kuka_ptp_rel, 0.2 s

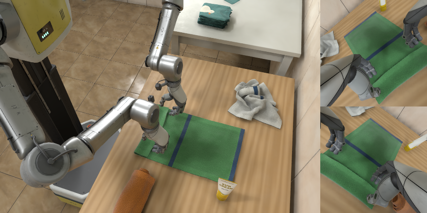R joints 45 41 -76 108 46 -74 80, 506 -112 64, -49 7 -87, 87 0 -49, 38, tips 14 24 134, 25 78 135, 7 78 135, -11 78 132. L joints 73 36 -111 104 56 -49 95, 517 69 63, -50 0 -87, -86 10 50, 38, tips 14 -24 134, 25 -78 135, 7 -78 135, -11 -79 131. Torso joints 864. Base. Camera 742 -630 990, -22 59 -78, 95 32 -3

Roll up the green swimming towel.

R: PTP_REL {A1 -2.21, A2 1.21, A3 -1.50, A4 5.22, A5 -10.54, A6 -1.88, A7 4.85}
L: PTP_REL {A1 -2.24, A2 2.05, A3 -0.03, A4 5.38, A5 -13.49, A6 -4.65, A7 8.49}
L: GRIP(38.3)
